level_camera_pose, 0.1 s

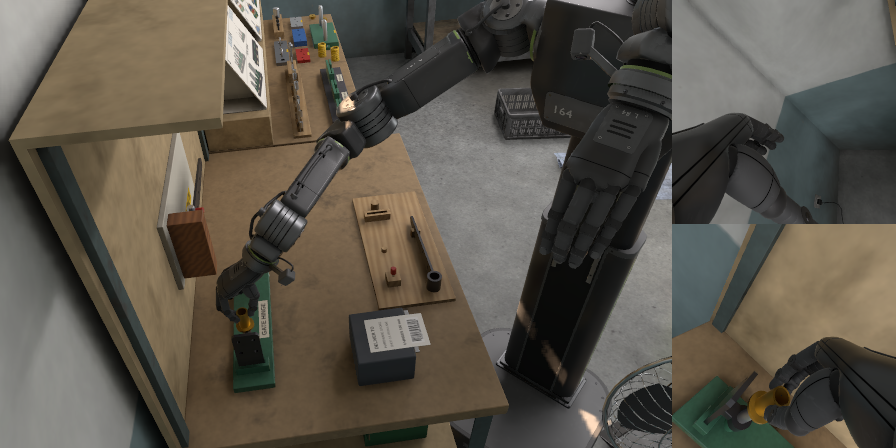R -209 791 644, 1 100 -4, -97 0 -23, 14, tips 13 24 104, 21 50 106, 6 51 105, -9 36 47, -18 35 42. L 218 367 404, 0 100 0, 66 0 75, 81, tips 13 10 103, 18 -89 104, 3 -90 105, -11 -90 102, -24 -88 86. Base. Camera 941, -3 67 74, 100 4 0
R448698411501600496403500477014t500500500i500500500m500500500r500500500l500500500 L554592351500600500566500575081t500500500i500500500m500500500r500500500l500500500 B500500500

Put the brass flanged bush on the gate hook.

R448702411501600496403500477000t501512497i498492497m500496498r500499500
